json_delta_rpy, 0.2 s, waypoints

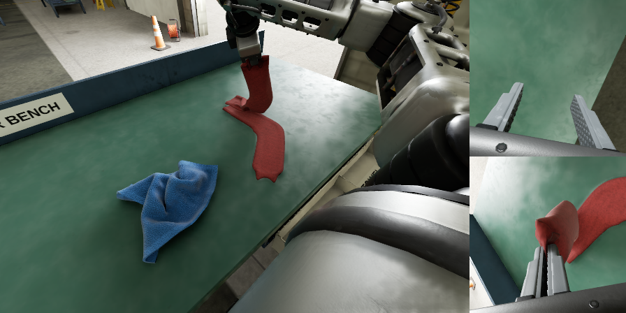R 484 -484 444, 25 -56 -79, -68 47 -56, 3. L 372 273 431, 0 0 -100, -100 -1 0, 59. Base. Head -43 46. Camera 99 -55 657, 51 -48 -72, -68 -73 0

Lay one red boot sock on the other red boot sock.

{"right": {"position": {"x": -14.3, "y": 9.2, "z": -15.8}, "rotation": {"roll": 1.4, "pitch": 0.8, "yaw": -0.5}, "grip": 0.01}, "base": {"forward": -0.1, "left": 0.0, "turn_left": 0.0}}
